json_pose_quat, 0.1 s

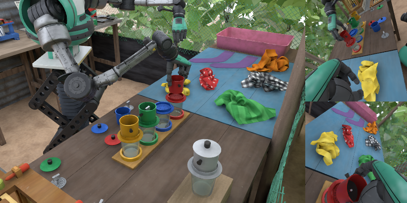R 506 -171 182, -1 -1 -100, 69 73 -1, 57, tips 15 9 124, 24 80 125, 6 82 125, -10 42 56, -22 41 51. L 507 196 221, 0 0 -100, 0 100 0, 5, tips 15 -32 124, 15 -61 125, 6 -44 74, -10 -40 66, -21 -39 60. Base. Camera 470 -1146 649, -6 86 -51, 100 6 -1
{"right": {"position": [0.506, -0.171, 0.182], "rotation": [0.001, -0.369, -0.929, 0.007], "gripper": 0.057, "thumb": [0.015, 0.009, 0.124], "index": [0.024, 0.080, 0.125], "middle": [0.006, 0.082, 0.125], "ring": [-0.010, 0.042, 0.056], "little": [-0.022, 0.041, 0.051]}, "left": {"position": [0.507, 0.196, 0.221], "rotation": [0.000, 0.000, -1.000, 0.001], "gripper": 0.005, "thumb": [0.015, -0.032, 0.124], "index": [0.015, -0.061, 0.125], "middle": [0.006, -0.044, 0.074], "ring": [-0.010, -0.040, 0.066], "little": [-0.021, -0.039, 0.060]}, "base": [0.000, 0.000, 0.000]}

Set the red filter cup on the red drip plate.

{"right": {"position": [0.506, -0.172, 0.179], "rotation": [0.001, -0.369, -0.929, 0.005], "gripper": 0.042, "thumb": [0.015, 0.022, 0.124], "index": [0.023, 0.074, 0.124], "middle": [0.007, 0.075, 0.124], "ring": [-0.011, 0.042, 0.057], "little": [-0.021, 0.041, 0.052]}, "left": {"thumb": [0.015, -0.033, 0.124], "index": [0.015, -0.062, 0.125]}}
